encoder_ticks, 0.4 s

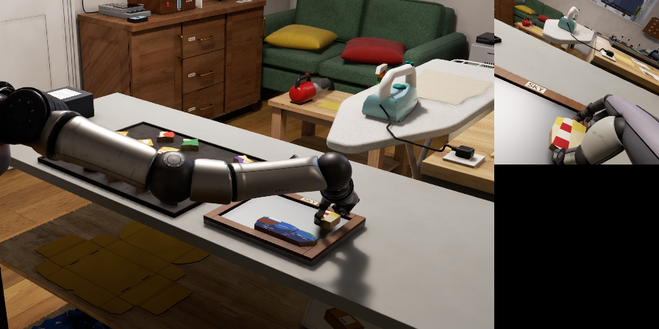R joints 151 107 47 46 -76 -65 -23, 325 -671 883, 21 35 -91, 84 -54 -1, 28, tips 12 9 105, 12 63 105, 5 38 53, -8 36 48. Torso joints 741. Base. Camera -913 -849 1522, 88 26 -39, 29 -96 3
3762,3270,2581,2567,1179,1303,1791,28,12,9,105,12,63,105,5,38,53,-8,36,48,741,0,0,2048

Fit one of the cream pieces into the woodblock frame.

3752,3258,2536,2543,1237,1328,1763,13,13,22,104,14,51,103,5,38,53,-8,35,48,742,0,0,2048
